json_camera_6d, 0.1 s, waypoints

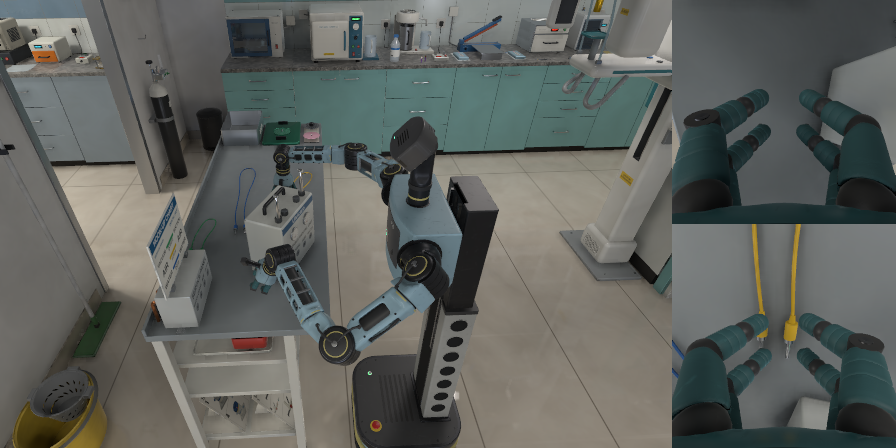R -229 -114 1837, -4 77 63, 99 12 -8, 25, tips 18 -21 131, 19 21 131, -19 20 131, -19 -20 131. L -251 184 1361, -42 41 81, 15 -85 50, 25, tips 19 21 131, 19 -21 131, -19 -21 131, -19 20 132. Base. Camera 1928, -1 -80 -60
{"right": {"position": [-0.229, -0.114, 1.837], "rotation": [0.139, -0.622, 0.771, 0.989, 0.121, -0.081], "gripper": 0.025, "thumb": [0.018, -0.021, 0.131], "index": [0.019, 0.021, 0.131], "middle": [-0.019, 0.020, 0.131], "ring": [-0.019, -0.020, 0.131]}, "left": {"position": [-0.251, 0.184, 1.361], "rotation": [-0.894, -0.337, -0.295, 0.153, -0.850, 0.504], "gripper": 0.025, "thumb": [0.019, 0.021, 0.131], "index": [0.019, -0.021, 0.131], "middle": [-0.019, -0.021, 0.131], "ring": [-0.019, 0.020, 0.132]}, "base": [0.000, 0.000, 0.000]}

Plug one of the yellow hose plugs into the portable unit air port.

{"right": {"position": [-0.219, -0.108, 1.847], "rotation": [0.250, -0.588, 0.769, 0.968, 0.146, -0.203], "gripper": 0.025, "thumb": [0.018, -0.021, 0.131], "index": [0.019, 0.020, 0.131], "middle": [-0.019, 0.021, 0.131], "ring": [-0.019, -0.020, 0.131]}, "left": {"position": [-0.251, 0.184, 1.361], "rotation": [-0.896, -0.330, -0.297, 0.151, -0.856, 0.495], "gripper": 0.024, "thumb": [0.019, 0.021, 0.131], "index": [0.019, -0.021, 0.131], "middle": [-0.019, -0.021, 0.131], "ring": [-0.019, 0.020, 0.132]}, "base": [0.000, 0.000, 0.001]}
